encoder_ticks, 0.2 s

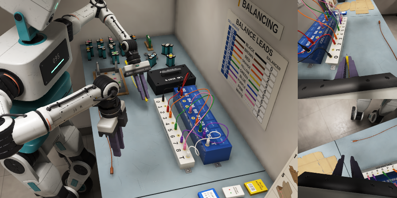R joints 112 48 -101 106 101 -89 57, 459 -220 193, 9 0 -100, 0 100 0, 24. L joints 84 86 -108 125 89 -28 162, 430 240 61, 44 -53 -72, -77 -64 0, 10. Torso joints 355. Base. Camera 730 -879 982, -19 75 -63, 97 25 0
3319,2599,902,3259,3197,1039,2694,24,3009,3024,820,3465,3064,1727,3891,10,355,0,0,2048

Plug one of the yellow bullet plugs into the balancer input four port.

3315,2600,900,3260,3193,1043,2694,24,3070,2929,834,3408,3196,1603,3751,0,358,0,0,2048
